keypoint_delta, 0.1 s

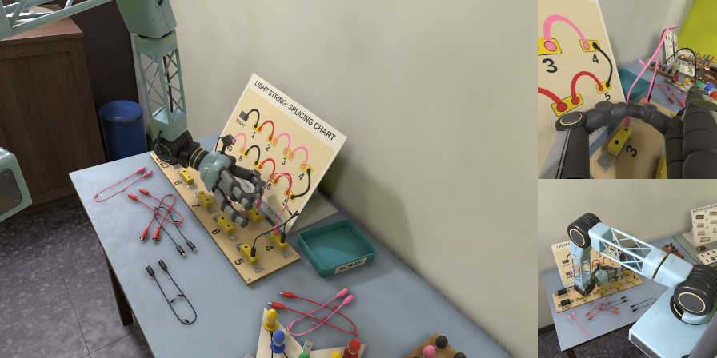R 35 657 781, 88 22 -42, -40 -16 -90, 0, tips 0 -10 159, 30 105 172, 0 7 162, -30 94 176. Base. Camera 751, 5 61 79, 100 -9 0

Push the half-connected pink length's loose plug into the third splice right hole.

R500502501499500499499500499t500518486i500503498m500470477r500500500
